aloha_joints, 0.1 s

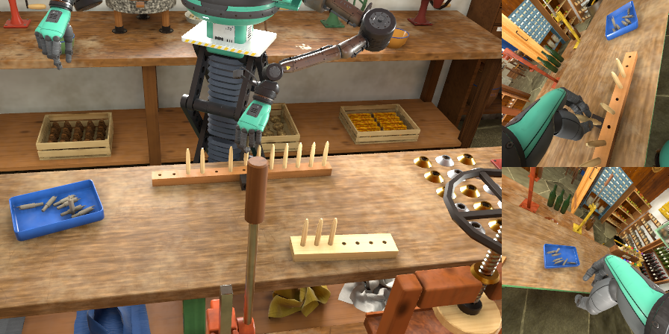R joints 35 57 -21 115 55 -83 25, 491 -277 328, 0 0 -100, 99 14 0, 19, tips 15 23 125, 15 70 125, 6 44 74, -10 41 66, -21 39 59. L joints 29 74 -60 128 29 -53 57, 374 227 126, -5 1 -100, -99 16 5, 4, tips 15 -38 124, 22 -56 122, 4 -58 121, -10 -40 66, -21 -39 60. Torso joints 385. Base. Camera 1486 614 913, -77 -25 -59, -35 93 6
[0.503, 1.291, -1.054, 2.231, 0.515, -0.930, 0.998, 0.04, 0.015, -0.038, 0.124, 0.022, -0.056, 0.122, 0.004, -0.058, 0.121, -0.010, -0.040, 0.066, -0.021, -0.039, 0.060, 0.619, 1.000, -0.369, 2.005, 0.961, -1.444, 0.440, 0.19, 0.015, 0.023, 0.125, 0.015, 0.070, 0.125, 0.006, 0.044, 0.074, -0.010, 0.041, 0.066, -0.021, 0.039, 0.059, 0.385, 0.000, 0.000, 0.000]

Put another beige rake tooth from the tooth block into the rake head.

[0.469, 1.279, -1.068, 2.246, 0.455, -0.933, 1.040, 0.00, 0.015, -0.047, 0.121, 0.021, -0.053, 0.121, 0.004, -0.053, 0.119, -0.010, -0.040, 0.066, -0.021, -0.039, 0.059, 0.621, 0.998, -0.371, 2.002, 0.959, -1.444, 0.440, 0.19, 0.015, 0.023, 0.125, 0.015, 0.070, 0.125, 0.006, 0.043, 0.074, -0.010, 0.041, 0.065, -0.021, 0.040, 0.059, 0.385, 0.000, 0.000, 0.000]
